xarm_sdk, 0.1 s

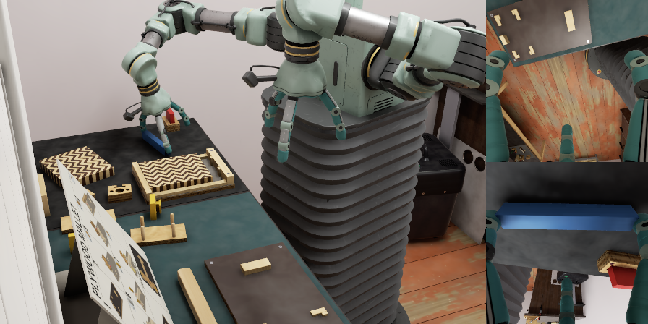R 342 -382 38, -31 1 -95, -49 -86 15, 142, tips 0 -88 144, 73 46 144, -58 33 151. L 451 296 322, 0 0 -100, 0 -100 0, 142, tips 0 82 147, 71 -41 147, -71 -41 147. Base. Camera 1146 1043 812, -53 -70 -47, -80 60 0
right.set_servo_cartesian([341.9, -382.1, 37.7, 171.0, 15.6, -32.3])
right.set_gripper_position(850)
right.move_thumb(0.0, -87.5, 143.8)
right.move_index(73.3, 46.4, 144.1)
right.move_middle(-57.9, 33.4, 151.0)
left.set_servo_cartesian([451.4, 295.8, 322.0, -180.0, 0.1, 0.1])
left.set_gripper_position(850)
left.move_thumb(0.0, 82.0, 146.6)
left.move_index(71.1, -41.0, 146.5)
left.move_middle(-71.1, -41.0, 146.5)
base.move(0.0, 0.0, 0.0)

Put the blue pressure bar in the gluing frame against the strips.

right.set_servo_cartesian([339.6, -365.5, 80.0, 171.3, 15.8, -33.7])
right.set_gripper_position(775)
right.move_thumb(-1.0, -75.8, 147.7)
right.move_index(63.2, 31.4, 150.1)
right.move_middle(-57.9, 33.2, 151.1)
left.set_servo_cartesian([451.3, 295.5, 322.3, -180.0, 0.1, 0.1])
base.move(0.0, -0.1, 0.0)
